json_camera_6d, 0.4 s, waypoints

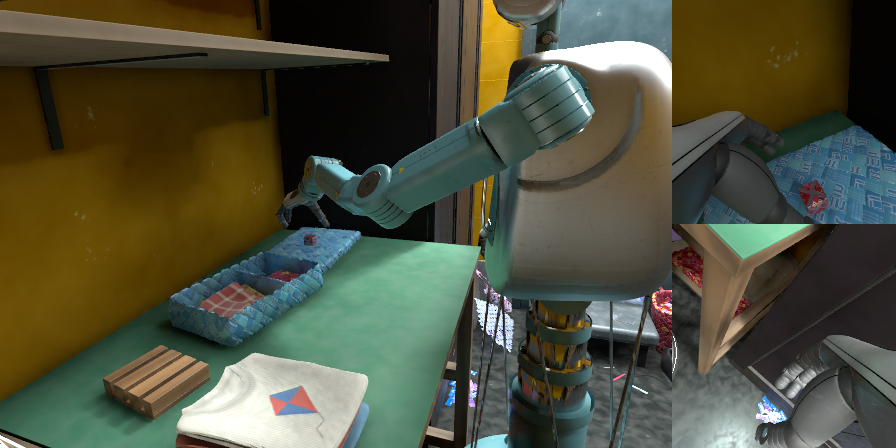R 496 98 1382, 36 92 15, -85 26 46, 42, tips 15 18 124, 21 75 126, 4 75 125. L -83 -6 1257, 22 70 68, 93 7 -37, 96, tips 15 12 123, 21 -106 124, 4 -106 125. Base. Camera 1258, -5 -95 -30
{"right": {"position": [0.496, 0.098, 1.382], "rotation": [-0.381, 0.293, -0.877, -0.852, 0.258, 0.456], "gripper": 0.042, "thumb": [0.015, 0.018, 0.124], "index": [0.021, 0.075, 0.126], "middle": [0.004, 0.075, 0.125]}, "left": {"position": [-0.083, -0.006, 1.257], "rotation": [0.301, -0.712, 0.634, 0.928, 0.066, -0.367], "gripper": 0.096, "thumb": [0.015, 0.012, 0.123], "index": [0.021, -0.106, 0.124], "middle": [0.004, -0.106, 0.125]}, "base": [0.000, 0.000, 0.000]}

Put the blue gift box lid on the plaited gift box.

{"right": {"position": [0.496, 0.098, 1.382], "rotation": [-0.381, 0.293, -0.877, -0.852, 0.258, 0.456], "gripper": 0.042, "thumb": [0.015, 0.018, 0.125], "index": [0.021, 0.075, 0.126], "middle": [0.004, 0.075, 0.125]}, "left": {"position": [-0.083, -0.007, 1.261], "rotation": [0.296, -0.731, 0.615, 0.928, 0.067, -0.366], "gripper": 0.096, "thumb": [0.015, 0.012, 0.123], "index": [0.021, -0.105, 0.124], "middle": [0.004, -0.106, 0.125]}, "base": [0.000, 0.000, 0.000]}
